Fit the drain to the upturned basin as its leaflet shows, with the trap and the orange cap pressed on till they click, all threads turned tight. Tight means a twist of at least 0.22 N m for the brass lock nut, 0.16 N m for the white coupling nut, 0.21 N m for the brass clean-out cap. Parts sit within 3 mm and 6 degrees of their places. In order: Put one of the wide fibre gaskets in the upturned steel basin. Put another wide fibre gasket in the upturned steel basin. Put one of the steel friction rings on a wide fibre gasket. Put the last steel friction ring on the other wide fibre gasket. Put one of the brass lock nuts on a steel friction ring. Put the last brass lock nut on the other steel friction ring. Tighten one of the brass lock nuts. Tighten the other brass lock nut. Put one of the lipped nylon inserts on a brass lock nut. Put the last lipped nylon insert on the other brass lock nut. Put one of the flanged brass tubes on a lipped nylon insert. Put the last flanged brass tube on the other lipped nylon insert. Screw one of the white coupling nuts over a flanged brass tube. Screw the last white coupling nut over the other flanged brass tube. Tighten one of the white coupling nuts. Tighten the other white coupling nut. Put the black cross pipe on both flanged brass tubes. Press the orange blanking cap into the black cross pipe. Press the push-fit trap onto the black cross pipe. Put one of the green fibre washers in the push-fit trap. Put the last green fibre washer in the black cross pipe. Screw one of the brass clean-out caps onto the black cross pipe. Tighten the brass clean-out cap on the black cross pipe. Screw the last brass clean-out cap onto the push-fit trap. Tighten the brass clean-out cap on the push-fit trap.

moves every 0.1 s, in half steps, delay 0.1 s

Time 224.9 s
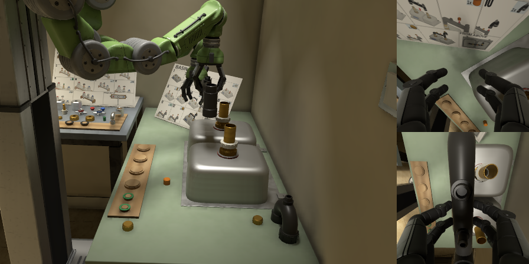C522 R513579555500600499600500503034t519475646i518525646m482525646r482475646e460544506 L502609618500600500584500446058t519537646i518463646m482463647r482537647e437557577

R497496497
R499498498
hold
hold
hold
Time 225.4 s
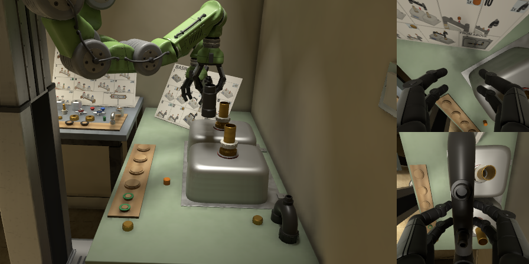C522 R513579555500600500600500502034t519475646i518525646m482525646r482475646e460545506 L502609617500600500584500446058t519537646i518463646m482463647r482537647e437557577

hold
hold
hold
R497496495
hold
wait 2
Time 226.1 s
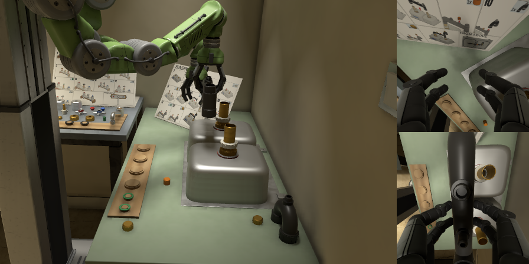C522 R513579555500600500600500502034t519475646i518525646m482525646r482475646e460545506 L502609617500600500584500446058t519537646i518463646m482463647r482537647e437557577

R507496492
R517496484
R533498474500498500500e519486491 Le502502501
R546500466
R553500462
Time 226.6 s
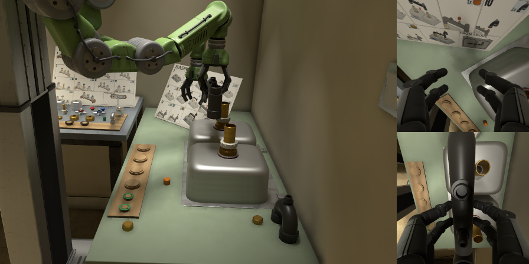C522 R519579551500600500600500503034t519475646i518525646m482525646r482475646e463544504 L502609617500600500584500446058t519537646i518463646m482463647r482537647e437558577

R554504460
R543506467
R528510477
R512512487
R502512494
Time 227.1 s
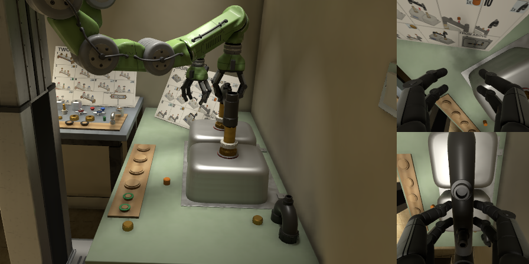C522 R531582543500600500600500503034t519475646i518525646m482525646r482475646e470543502 L502609617500600500584500446058t519537646i518463646m482463647r482537647e437558577

R497520497
R496526499
R499524498
R499516498
hold
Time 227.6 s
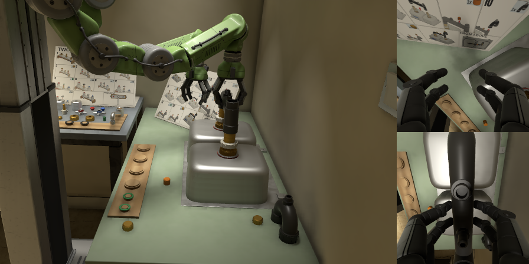C522 R531589543500600500600500503034t519475646i518525646m482525646r482475646e470547501 L502609617500600500584500446058t519537646i518463646m482463647r482537647e437558577

hold
R497498497
hold
R497500497t500519493i500472489m500471488r500529488
Rt500506498i500490497m500490497r500510497
Rt500499500i500501500m500501500r500499500
Rt500499500i500501500m500501500r500499500
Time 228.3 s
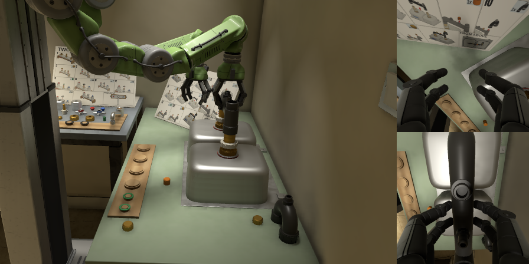C522 R531589543500600500600500503035t519475646i518526646m482526646r482475646e469548501 L502609617500600500584500446058t519537646i518463646m482463647r482537647e437558577

Rt500498500i500501500m500501500r500499500
Rt500498500i500501500m500501500r500498500
Rt500494500i500505500m500506500r500494500
R499498498t500492500i500509500m500509500r500491500
Ri500507500r500493500
Rt500496500m500504500
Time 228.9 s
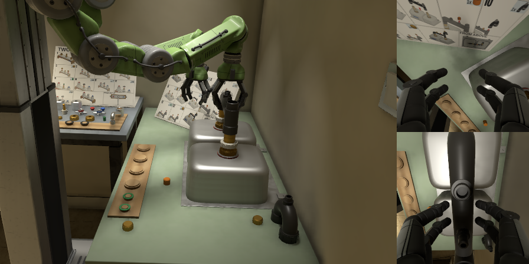C522 R531589543500600500600500503051t519466646i518533646m482534646r482467646e469548501 L502609617500600500584500446058t519537646i518463646m482463647r482537647e437558577

Rt500499500
Rt500500501r500499501
Rt500500501
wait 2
R496482499t500505500i500495500m500495500r500506500
R496464499500498500500m500490500r500510500
R492446498500488500500t500505500m500495500r500505500
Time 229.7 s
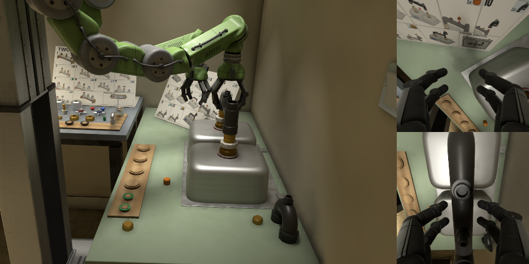C522 R531588543500600500600500502054t519465647i518535646m482535646r482464647e469547501 L502609617500600500584500446058t519537646i518463646m482463647r482537647e437558577

R484436499500478500500t500505500i500496500m500495500r500506500
R458456502500466500500t500505500i500496500m500497500
R430488502500458500500i500496500
R407526497499454502500t500503499i500496499m500496499r500505498
R393552488499454502500t500510497i500486496m500486496r500516495
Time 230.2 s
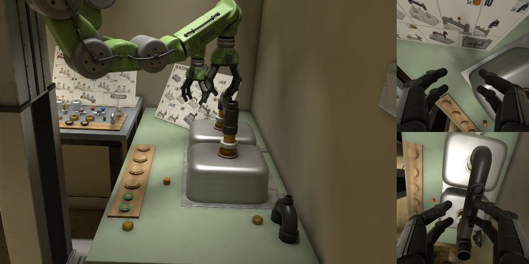C522 R523577544501600500596499527039t519473647i518528646m482527646r482473647e464542500 L502609617500600500584500446058t519537646i518463646m482463647r482537647e437558577

R394570472498454501500t500502500i500498500m500498500r500503499
R401578455498452501500t500498501m500502501r500497501
R416582439499452502500
R433586425499454502500i500503501m500504501
R447592419499454502500
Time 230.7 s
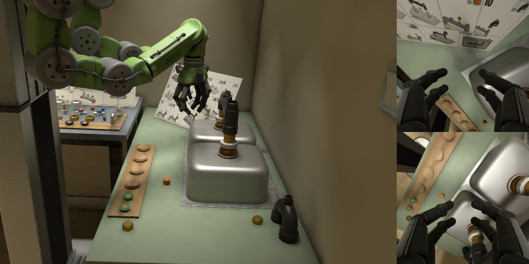C522 R496595535501600500576499566033t519475646i518524646m482524646r482476646e441558487 L502609617500600500584500446058t519537646i518463646m482463647r482537647e437558577

R459600423499454502500
R470608432499454502500
R479614444498454499500
R487612460498454499500
R492604477500456500500
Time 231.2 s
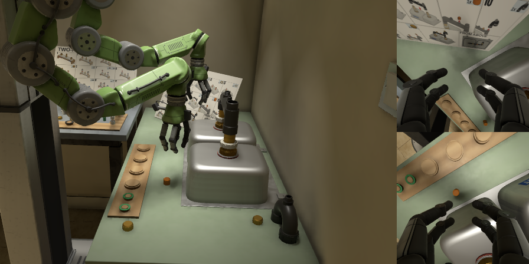C522 R486623516500600500540500592035t519474647i518526646m482526646r482475646e425573471 L502609617500600500584500446058t519537646i518463646m482463647r482537647e437558577

R496578486500464500500
R498546493501474498500
R498520499501486498500
hold
hold
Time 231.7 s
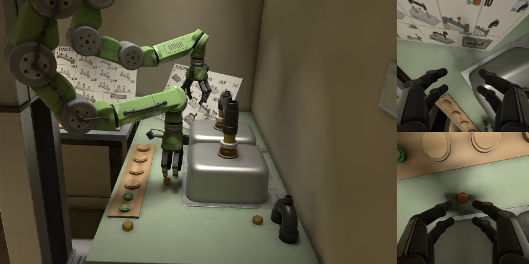C522 R485642513500600500512501599035t519474647i518526646m482526646r482475646e422577469 L502609617500600500584500446058t519537646i518463646m482463647r482537647e437558577

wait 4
R500500500
hold
hold
hold
R499508498
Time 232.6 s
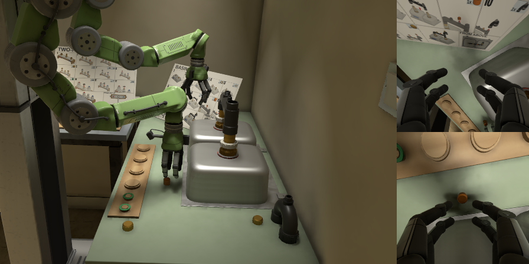C522 R485642513500600499512501599035t519474647i518526646m482526646r482475646e423577469 L502609617500600500584500446058t519537646i518463646m482463647r482537647e437558577

R498518499
R498530499
R498538499t500503500i500498500m500497500r500502500
R499532498t500505500i500496500m500495500r500504500
R499520498t500505500
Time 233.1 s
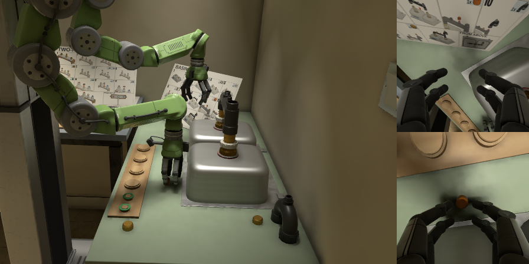C522 R485649513500600499512501599033t519475647i518525646m482525646r482475646e423579469 L502609617500600500584500446058t519537646i518463646m482463647r482537647e437558577

R498508499t500505500i500496500m500495500r500504500
R498502499t500505500i500496500m500495500r500504500
Rt500505500i500496500m500495500r500504500
Rt500505500i500496500m500495500r500504500
Rt499500500i500501500m500495500r500504500
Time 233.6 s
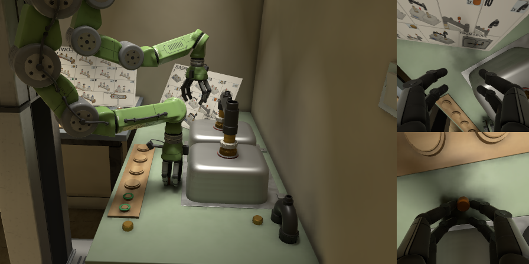C522 R485651513500600499512501599021t519483647i518520647m482517646r482481646e423579469 L502609617500600500584500446058t519537646i518463646m482463647r482537647e437558577

Rm500495500r500504500
Rt500499499m500495500r500504500
Rm500495500r500504500
Rm500495500r500504500
Rm500495500r500504500
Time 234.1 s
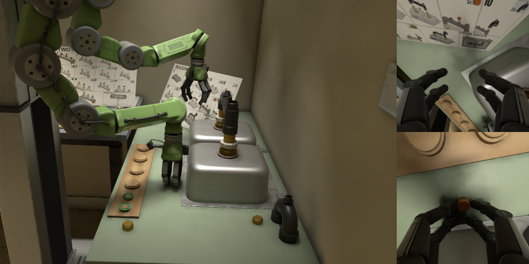C522 R485651513500600499512501599023t518482646i518521647m482510647r482487646e423579469 L502609617500600500584500446058t519537646i518463646m482463647r482537647e437558577

Rm500495500r500504500
Rt500499500m500496500r500504500
Rr500504500
Rr500504500
Rr500505500
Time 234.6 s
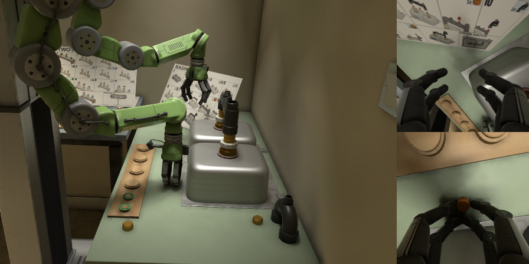C522 R485651513500600499512501599024t518481646i518521646m482506647r482492647e423579469 L502609617500600500584500446058t519537646i518463646m482463647r482537647e437558577

Rt500506498i500491497m500490495r500508496
Rt500502500i500498500m500498499r500503499
Rr500503500
Rt500505499i500493498m500490496r500510496
Rt500511495i500482493m500481490r500520490
Rt500516493i500476489m500474485r500525485
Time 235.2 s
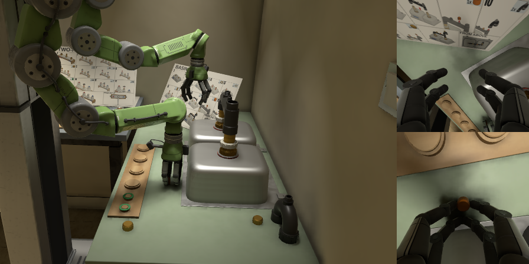C522 R485651513500600499512501599021t518483646i518520646m482506647r482493647e423579469 L502609617500600500584500446058t519537646i518463646m482463647r482537647e437558577

R498496499i500477490
R498482499r500525486
R499460498502498501500
R502426499
R508396502
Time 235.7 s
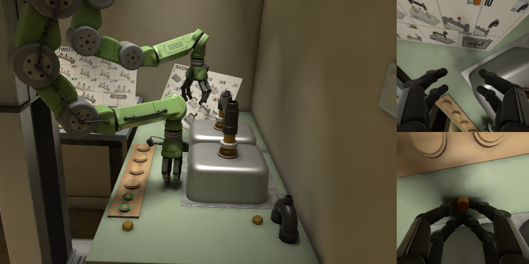C522 R485647513500600500511500599017t519484646i518518645m482504646r482494646e422578469 L502609617500600500584500446058t519537646i518463646m482463647r482537647e437558577

R519376508498500499500
R529370513
R543370517
R554374523499498502500
R563380527
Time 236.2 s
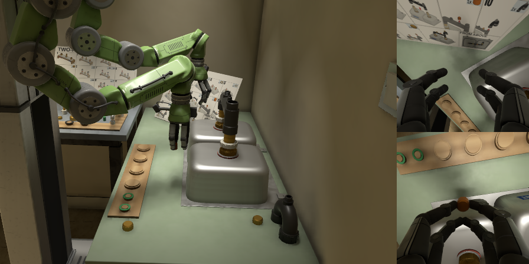C522 R492615516501600500511500599017t519484646i518518645m482505646r482494646e430569474 L502609617500600500584500446058t519537646i518463646m482463647r482537647e437558577

R570386530
R580392533
R586400534
R591408536
R595418539
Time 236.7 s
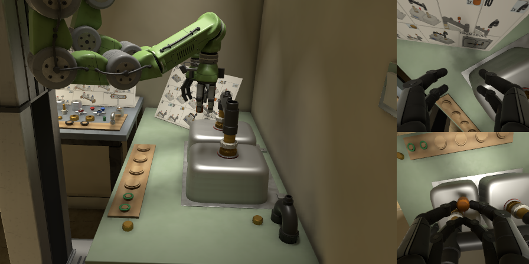C522 R513584525499600500510500599017t519484646i518518645m482505646r482494646e452547486 L502609617500600500584500446058t519537646i518463646m482463647r482537647e437558577

R595432539501498498500
R586450534
R560478522
R532502512
R511508503
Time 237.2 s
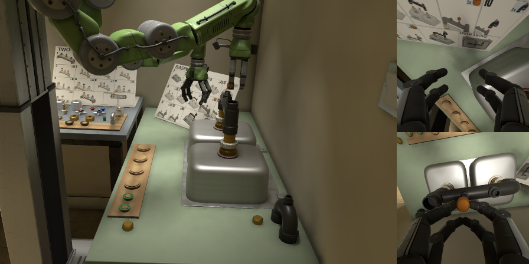C522 R537569534499600499509501600017t519484646i518518645m482505646r482494646e473530498 L502609618500600500584500446058t519537646i518463646m482463647r482537647e437558577

hold
R497502497
hold
hold
hold
